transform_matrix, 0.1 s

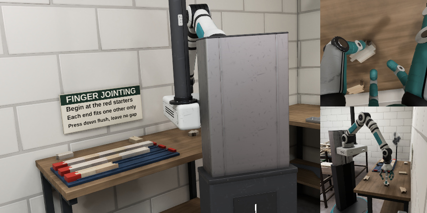R 618 0 58, 0 1 -100, 65 76 1, 61, tips 0 -39 147, 112 -37 130, 22 31 147, -23 31 147, -108 -35 133. Base. Camera -995 413 439, 98 -16 -15, -17 -98 -7
matrix: -0.760 0.650 -0.001 0.618 0.650 0.760 0.009 0.000 0.007 0.006 -1.000 0.058; gripper: 0.061; thumb: 0.000 -0.039 0.147; index: 0.112 -0.037 0.130; middle: 0.022 0.031 0.147; ring: -0.023 0.031 0.147; little: -0.108 -0.035 0.133
base: 0.000 0.000 0.000

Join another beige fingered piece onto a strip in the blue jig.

matrix: -0.782 0.623 0.002 0.631 0.623 0.782 -0.002 -0.022 -0.003 0.000 -1.000 0.055; gripper: 0.060; middle: 0.023 0.031 0.147; ring: -0.022 0.031 0.147; little: -0.113 -0.036 0.129
